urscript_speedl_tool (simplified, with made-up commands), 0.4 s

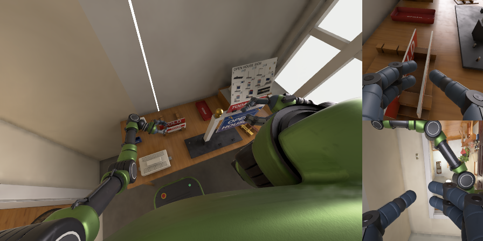R 232 344 243, -97 16 -16, 16 -1 -99, 16, tips 0 -17 145, 12 16 146, -12 16 146. L -116 793 442, 75 52 41, 44 8 -89, 17, tips 0 18 145, 12 -16 147, -12 -16 146. Base. Camera 1619, 0 85 53, 100 0 0

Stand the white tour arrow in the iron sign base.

right: speedl(in_tool([0.000, 0.000, 0.000, 0.00, 0.00, 0.00]), a=5)
right: rq_move(222)
right: set_thumb([0.000, 0.000, 0.000])
right: set_index([0.000, 0.000, 0.000])
right: set_middle([0.000, 0.000, 0.000])
left: speedl(in_tool([-0.015, 0.002, 0.010, 0.00, 0.00, 0.00]), a=5)
left: rq_move(220)
left: set_thumb([0.000, 0.000, 0.000])
left: set_index([0.000, 0.000, 0.000])
left: set_middle([0.000, 0.000, 0.000])
set_base([0.000, 0.000, 0.000])
